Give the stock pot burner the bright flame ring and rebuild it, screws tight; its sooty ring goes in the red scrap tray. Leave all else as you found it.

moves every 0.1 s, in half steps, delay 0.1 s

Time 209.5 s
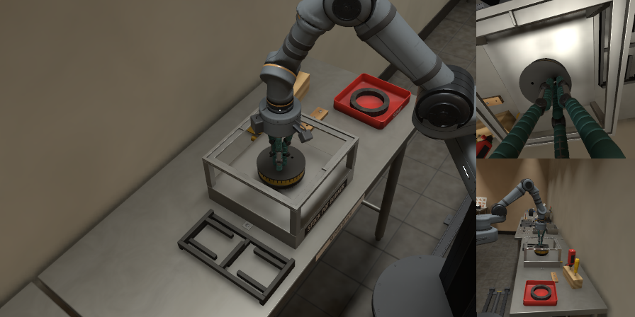C546 R513737469500600500486500401009e545614457

R503508504
R500510502
R500510500
R500510498
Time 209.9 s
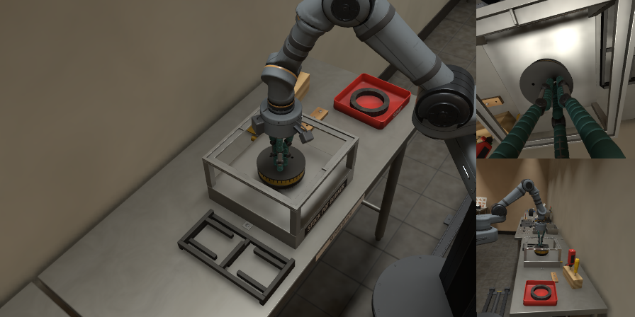C546 R513738469500600500486500401009e544615458

R500510498
R500512500
hold
hold
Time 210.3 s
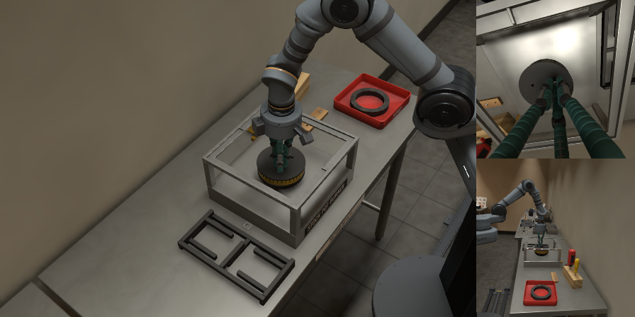C546 R513739469499600500486500401010e544615458

R500506500
R500498500500500498500
R500490500
R498486500
